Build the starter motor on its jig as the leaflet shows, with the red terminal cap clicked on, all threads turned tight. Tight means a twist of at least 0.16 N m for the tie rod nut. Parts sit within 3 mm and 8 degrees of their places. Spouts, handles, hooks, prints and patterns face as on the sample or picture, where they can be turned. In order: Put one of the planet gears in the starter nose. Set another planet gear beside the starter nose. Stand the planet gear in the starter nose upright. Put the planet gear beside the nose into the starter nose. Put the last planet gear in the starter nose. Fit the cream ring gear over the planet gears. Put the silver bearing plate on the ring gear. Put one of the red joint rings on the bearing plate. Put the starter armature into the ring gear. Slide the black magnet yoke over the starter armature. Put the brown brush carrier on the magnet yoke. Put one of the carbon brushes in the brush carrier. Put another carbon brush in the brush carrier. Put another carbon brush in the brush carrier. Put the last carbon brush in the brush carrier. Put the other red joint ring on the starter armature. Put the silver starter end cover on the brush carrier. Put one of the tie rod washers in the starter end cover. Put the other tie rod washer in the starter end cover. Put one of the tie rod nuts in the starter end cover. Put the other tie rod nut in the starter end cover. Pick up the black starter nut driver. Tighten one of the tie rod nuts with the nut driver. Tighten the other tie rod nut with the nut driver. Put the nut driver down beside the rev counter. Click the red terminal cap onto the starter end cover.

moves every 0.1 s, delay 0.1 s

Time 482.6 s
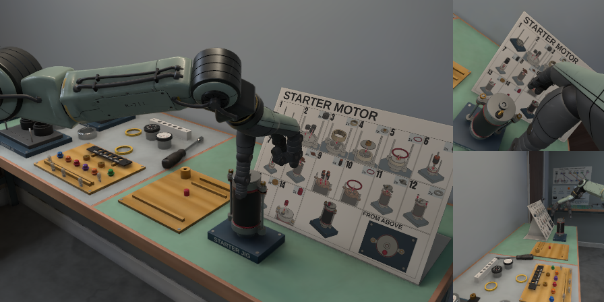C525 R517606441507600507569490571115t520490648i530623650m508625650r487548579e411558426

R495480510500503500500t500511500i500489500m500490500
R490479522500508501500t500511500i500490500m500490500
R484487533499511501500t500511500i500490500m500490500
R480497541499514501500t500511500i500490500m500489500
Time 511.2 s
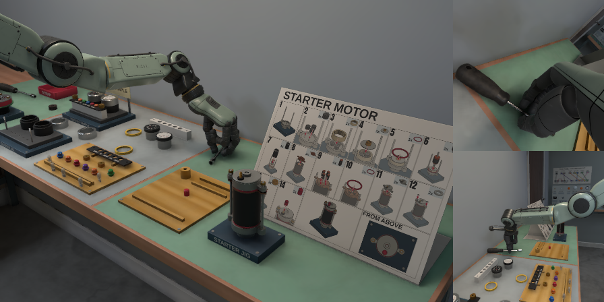C525 R494645551499600500594501467012t519540649i531571650m508571650r486548580e406568497

Rt501508499i500494500m500495500
Rt501505499i500498500m500495500
Rt501502499i500500499m500498500
R500502499t501508497i499497498m500498498r500500499
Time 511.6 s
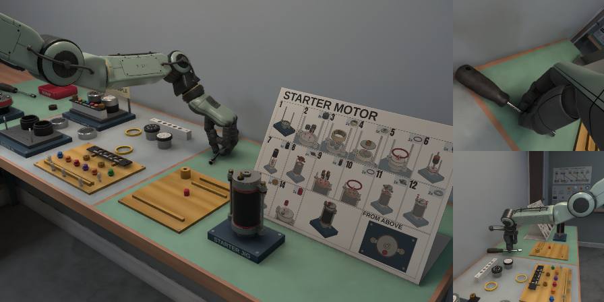C525 R494645551499600500594501467004t519543650i531566651m508566650r486548580e406567497

Rt501514495i499494497m499496497r500500496
Rt502518494i498491497m499494496
Rr500500496
Rr500500497
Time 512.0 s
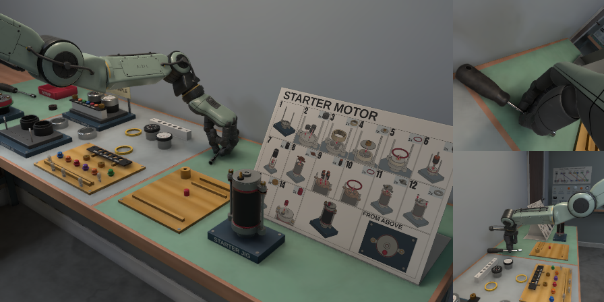C525 R494645551499600500594501467002t519545649i531565650m508566649r486548577e406567497

Rr500500497
Rr500501497
hold
Rm500494498r500501497
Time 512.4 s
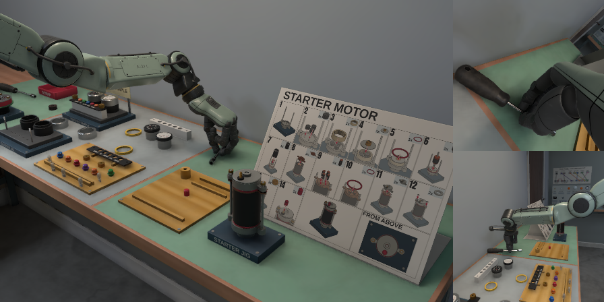C525 R494645551499600500594501467002t519545649i531565650m508566649r486549573e406567497

R500501498
R500500497499499500500t501516495r500501497
R499500496499498500500
R499501495500497499500
